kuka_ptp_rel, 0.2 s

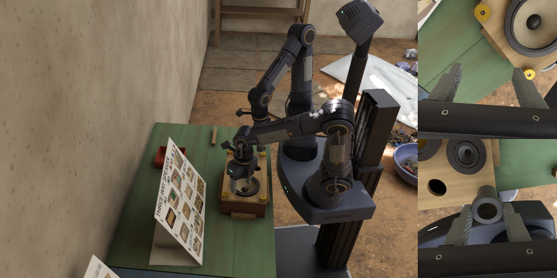R joints -58 7 -34 131 -11 57 50, 253 -125 177, -13 4 -99, -29 -96 0, 40. L joints -16 18 0 109 -22 61 -29, 400 153 198, 0 0 -100, -85 -53 0, 66. Torso joints 530. Base. Camera 655 1145 1209, -10 -78 -61, -99 13 1

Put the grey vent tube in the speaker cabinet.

R: PTP_REL {A1 -1.58, A2 7.59, A3 2.51, A4 -5.48, A5 5.54, A6 -0.53, A7 -0.59}
R: GRIP(0.4)
